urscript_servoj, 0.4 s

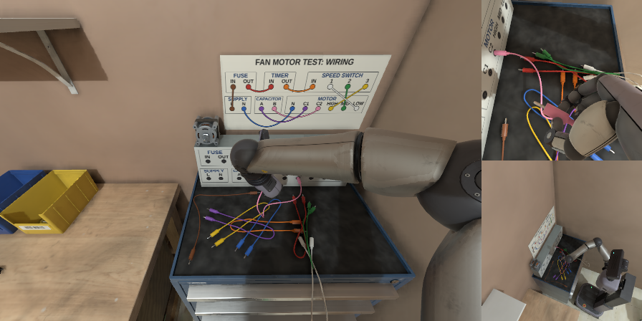R joints 137 13 51 98 108 75 15, 529 -25 1138, 64 21 -74, -29 -82 -49, 1, tips 14 29 90, 15 47 91, 6 38 53, -8 37 46. Torso joints 844. Base. Head 6 38. Camera 137 8 1530, 78 8 -61, 10 -100 0
servoj([2.3941, 0.2234, 0.8842, 1.7113, 1.8852, 1.3016, 0.2685])
rq_move(251)
set_thumb([0.014, 0.029, 0.090])
set_index([0.015, 0.047, 0.091])
set_middle([0.006, 0.038, 0.053])
set_ring([-0.008, 0.037, 0.046])
set_torso([0.844])
set_base([0.000, 0.000, 0.0000])
set_head([0.0993, 0.6613])

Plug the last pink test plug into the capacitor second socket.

servoj([2.1195, 0.1815, 0.8242, 1.5441, 1.6808, 1.0093, 0.0715])
rq_move(255)
set_thumb([0.016, 0.041, 0.084])
set_index([0.018, 0.036, 0.084])
set_middle([0.006, 0.037, 0.052])
set_head([0.0982, 0.6612])
